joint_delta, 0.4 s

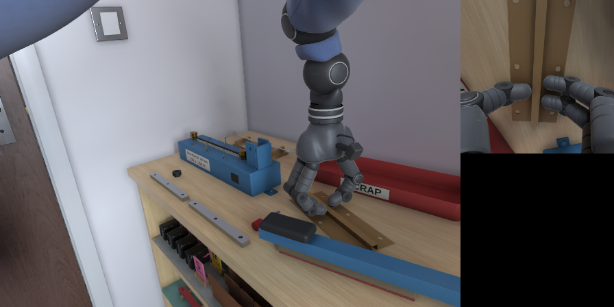R joints 124 39 -128 112 -67 18 -1, 719 -255 10, 0 0 -100, -93 36 0, 16, tips 0 -20 158, 15 18 160, -15 18 160. Torso joints 456. Camera 263 -570 339, 56 75 -35, 77 -62 -10

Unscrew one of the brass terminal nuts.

R505500503499495506499501t500500500i500501500m500501500
